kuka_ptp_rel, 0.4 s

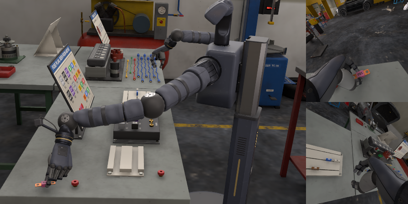R joints 95 78 -85 126 -113 75 -125, 481 -319 982, 0 0 -100, 100 -7 0, 23, tips 14 28 124, 24 66 125, 6 65 125, -10 40 66, -22 39 60. L joints 57 72 -66 51 44 -75 125, 443 807 829, 28 24 -93, 65 -76 0, 6, tips 16 -32 123, 16 -62 125, 6 -44 64, -10 -41 58, -22 -41 52. Torso joints 628. Base. Camera -283 1710 1554, 34 -87 -35, -93 -38 5

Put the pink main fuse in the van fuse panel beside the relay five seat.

R: PTP_REL {A1 -0.02, A2 -0.20, A3 -0.03, A4 -0.19, A5 -0.01, A6 0.02, A7 0.00}
R: GRIP(22.5)
L: PTP_REL {A1 1.98, A2 9.95, A3 3.44, A4 19.43, A5 1.27, A6 -12.47, A7 2.57}
L: GRIP(0.0)
L: SET_thumb({thumb_x 0.1, thumb_y -1.3, thumb_z 0.0})
L: SET_index({index_x -0.3, index_y 2.0, index_z -0.2})
L: SET_middle({middle_x 0.0, middle_y -1.0, middle_z -0.9})
L: SET_ring({ring_x -0.4, ring_y -0.9, ring_z -0.8})
